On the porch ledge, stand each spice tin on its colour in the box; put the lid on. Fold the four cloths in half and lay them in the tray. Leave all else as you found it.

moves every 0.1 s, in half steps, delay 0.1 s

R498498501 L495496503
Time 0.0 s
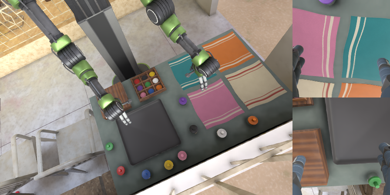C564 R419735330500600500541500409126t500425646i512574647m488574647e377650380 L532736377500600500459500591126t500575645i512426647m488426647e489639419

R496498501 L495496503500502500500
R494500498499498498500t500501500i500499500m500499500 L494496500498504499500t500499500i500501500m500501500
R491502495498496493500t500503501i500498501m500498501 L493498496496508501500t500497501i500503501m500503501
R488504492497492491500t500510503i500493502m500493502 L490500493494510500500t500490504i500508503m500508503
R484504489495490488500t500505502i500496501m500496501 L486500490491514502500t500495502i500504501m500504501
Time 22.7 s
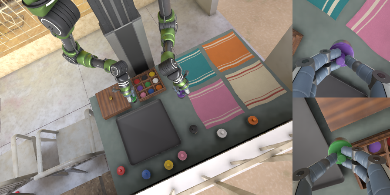C564 R430738358499600499487500599004t500486644i512508646m488507645e350686413 L507738358500600500581500441004t500513645i512491646m488492647e494697453

R558500605501470498500
R558500605502470499500
R558500605502470501500
R554502598502470501500t500509497i500490496
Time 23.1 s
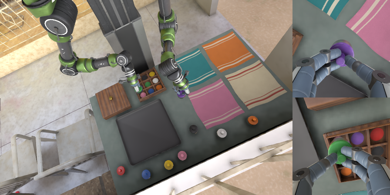C564 R439738374500600499471501596004t500486644i512508646m488507645e348687393 L507738358500600500581500441004t500513645i512491646m488492647e494697453

R549504588502472501500
R538514570502478501500
R528522552502484501500
R519530535
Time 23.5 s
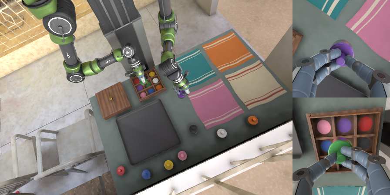C564 R447739387499600499457500590004t500486645i512508646m488507645e356690383 L507738358500600500581500441004t500513645i512491646m488492647e494697453

R512534522
R507532512501498498500
R502528507
hold
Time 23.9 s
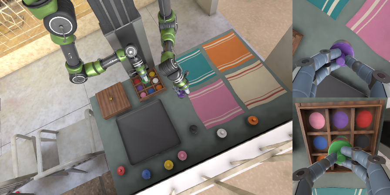C564 R449745391500600500455500589004t500486645i512508646m488507645e359692381 L507738358500600500581500441004t500513645i512491646m488492647e494697453

R499510502
hold
R499500502
hold
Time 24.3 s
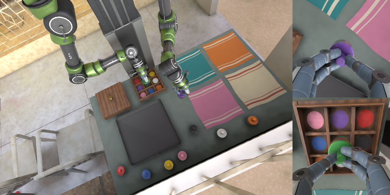C564 R449746391500600500455500589004t500486645i512508646m488507645e359691381 L507738358500600500581500441004t500513645i512491646m488492647e494697453

hold
R499500502
R499502502
R500506500
R500510500
R500512500
R499514502
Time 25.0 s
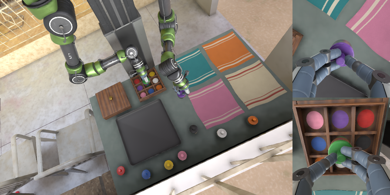C564 R449747391500600500455500589004t500486645i512508646m488507645e359691381 L507738358500600500581500441004t500513645i512491646m488492647e494697453

R499516502
R499516502 Lt500490496m500510495
R499516502
R499514502
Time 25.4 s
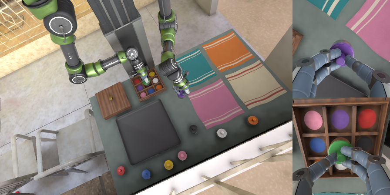C564 R449750391500600500455500589004t500486645i512508646m488507645e359691381 L507738358500600500581500441004t500513645i512491646m488493646e494697453

R499514502
R500514500
R502516501
R502514501
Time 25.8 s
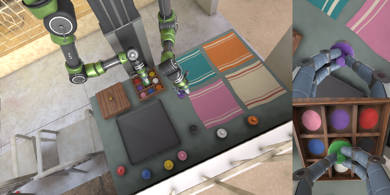C564 R449752391500600500455500589004t500486645i512508646m488507645e359691381 L507738358500600500581500441004t500513645i512491646m488493646e494697453

R499512502
hold
hold
hold
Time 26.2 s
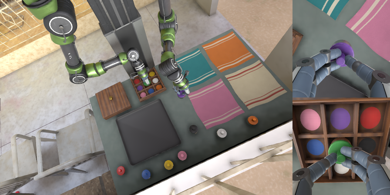C564 R449754391500600500455500589004t500486645i512507646m488506645e359692381 L507738358500600500581500441004t500513645i512491646m488493646e494697453

hold
R499502502
hold
Rt500506498i500495498m500496499
Rt500501500i500499500m500499500
Rt500499500i500501500m500501500
Rt500497500i500503500m500503500
Rt500496500i500504500m500504500
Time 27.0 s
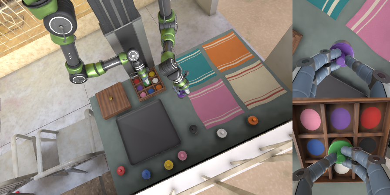C564 R449754391500600500455500589006t500484645i512508646m488507646e359692381 L507738358500600500581500441004t500513645i512491646m488493646e494697453

Rt500493500i500511500m500511500
Rt500491500i500515500m500516500
Rt500495500i500511500m500512501
hold
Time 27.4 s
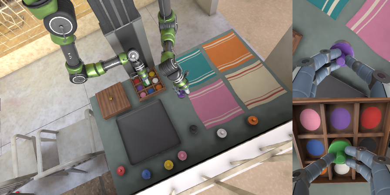C564 R449754391500600500455500589022t500478645i512518646m488516646e359692381 L507738358500600500581500441004t500513645i512491646m488493646e494697453

hold
R500496500
R500488500
R500478500
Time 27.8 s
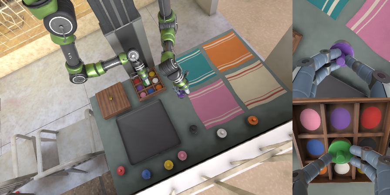C564 R449754391500600500455500589031t500475645i512523646m488523646e359692381 L507738358500600500581500441004t500513645i512491646m488493646e494697453

R499466502
R498456499
R499446498
R495444488499502502500
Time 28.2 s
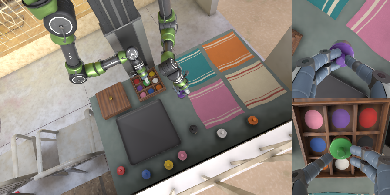C564 R449749391500600500455500589031t500475645i512523646m488523646e359691381 L507738358500600500581500441004t500513645i512491646m488493646e494697453

R493448475499504502500
R487458454499510502500
R479472429500516500500
R473486408500522500500
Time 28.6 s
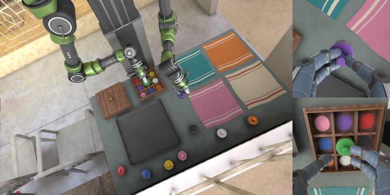C564 R448741386499600500457500590031t500475645i512523646m488523646e357691383 L507738358500600500581500441004t500513645i512491646m488493646e494697453

R470496393500524500500
R467500386500526500500
R467502381498526499500
R465502379498526499500
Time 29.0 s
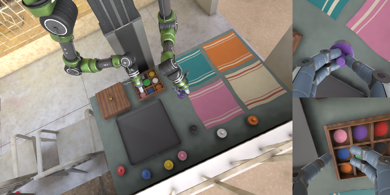C564 R443740370499600501469499595031t500475645i512523646m488523646e353690395 L507738358500600500581500441004t500513645i512491646m488493646e494697453

R465504379498526499500
R465504379498526499500
R467504380498526501500
R468502378498526501500
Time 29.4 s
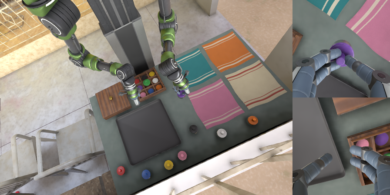C564 R438741351500600501483499599031t500475645i512524646m488523646e359690409 L507738358500600500581500441004t500513645i512491646m488493646e494697453

R466502377498526501500
R466502377498526499500
R465502379498526501500
R465502379498526501500 L495498503500502500500
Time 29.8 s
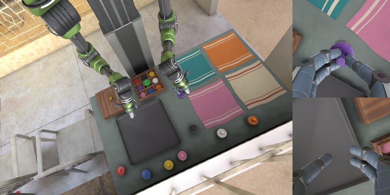C564 R433741331500600501497499600031t500475645i512524646m488523646e373694412 L507738358500600500581500441004t500513645i512491646m488493646e494697453

R465502379498526501500 L485498508500506500500
R465502379498528501500 L469498514500510500500
R465502379498528501500 L450498521500518500500
R467500380498526501500 L429498527500524500500
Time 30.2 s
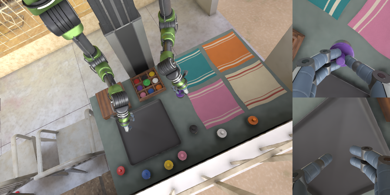C564 R427742312500600501512499599031t500475645i512524646m488523646e385697404 L504738359500600500579500439004t500513645i512491646m488493646e494697454

R465500379498526499500 L411498534500532500500
R465500381498526499500 L398498540500536500500
R465500381498526499500 L391498543500540500500
R467500381499526502500 L388498546502540501500
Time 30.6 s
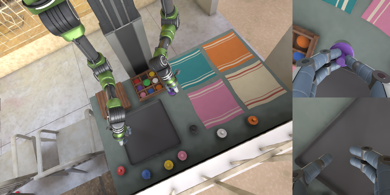C564 R422742293500600501526499596031t500475645i512524646m488523646e393698390 L490738364501600500567499426004t500513645i512491646m488493646e498696459

R467502380499526502500 L386498545501542502500
R467502380499526502500 L384498545501542502500
R465500379498526499500 L384498545501542502500
R467500381498526499500 L382498546501542502500
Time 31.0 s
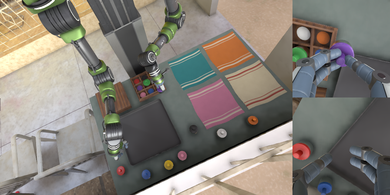C564 R417743273500600501540499592031t500475645i512524646m488523646e398696373 L473738370501600500549500413004t500513645i512491646m488493646e506695460

R465500385498526501500 L382498546501542502500
R468506397498524501500 L384498545499542502500
R476514413498522501500 L384498545499542502500
R482528436498516499500 L387500543499540502500
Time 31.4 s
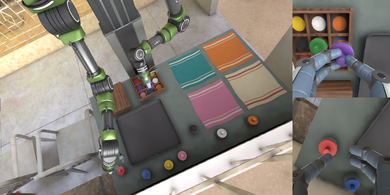C564 R412744255499600501552500585031t500475645i512524646m488523646e401691356 L455737377501600500528500404004t500513644i512492646m488493646e510695454

R489540459 L391504543502540501500
R492548477 L407514537502534501500
R497550491 L433530528502524501500m500509496
R498546499 L461542518
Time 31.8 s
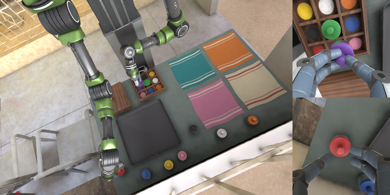C564 R410750248500600501557500582031t500475645i512524646m488523646e402687347 L438739383501600500508500400004t500513644i512492646m488493646e509697447

R499538502 L483546509
R501526502 L494538505
hold
hold
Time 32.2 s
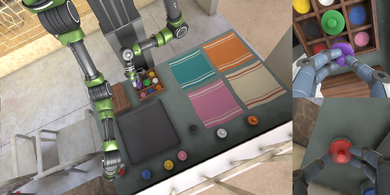C564 R409756248500600500557500582031t500475645i512524646m488523646e402686346 L435745385501600501504500400004t500513644i512492646m488493646e508697445

hold
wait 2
R499496502 L501502502
R499494502t500503500i500497500m500497500 L501504504499500502500
Rt500504500i500496500m500495500 L501508504
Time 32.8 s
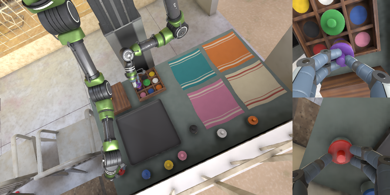C564 R410757248500600500557500582031t500475645i512524646m488523646e402686346 L435746385500600501504501400004t500513644i512492646m488493646e508697445

Rt500504500i500496500 L498510506
Rt500504500i500496500m500495500 L499512504
Rt500504500i500496500m500495500 L499514504
Rt500504500i500496500m500495500 L499514502
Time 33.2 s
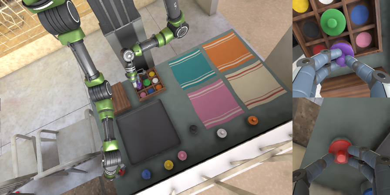C564 R409756248500600500557500582022t500480645i512519646m488518646e402686346 L435748385500600500504500400004t500513644i512492646m488493646e509697445

Rt500504500i500496500m500495500 L501514502
Rt500504500i500496500m500495500 L501514502
Rt500504500i500496500m500495500 L501514502
Rt500502500i500496500m500495500 L499514502
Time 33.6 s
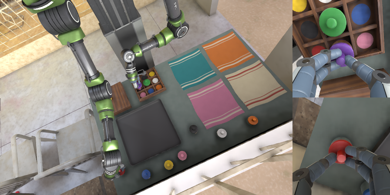C564 R409756248500600500557500582012t500484645i512515646m488512647e402686346 L435750385500600500504500400004t500513644i512492646m488493646e509697446

Rt500499500i500496500m500495500 L499514502
Ri500496500m500499500 L499514502
Ri500495500 L499514502
Rt500505498i500498499m500497498 L499512502
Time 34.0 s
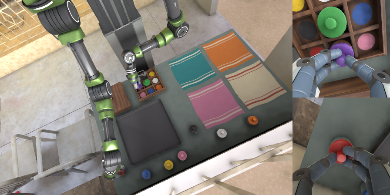C564 R409756248500600500557500582009t500484646i512511647m488508647e402686346 L435753385500600500504500400004t500513644i512492646m488493646e509697446

Rt500510496i500496498m500493497 L499508502
Rt500513495i500494497m500491496
Rt500509497i500495498m500494498
Ri500494497
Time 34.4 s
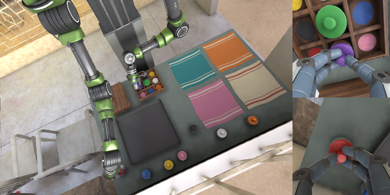C564 R409756248500600500557500582005t500487644i512511646m488507646e402686346 L435754385500600500504500400004t500513645i512492646m488493646e509697445

Rt500507498i500493497
hold
Lt500492497i500507497m500507498
Lt500497499i500503499m500503499
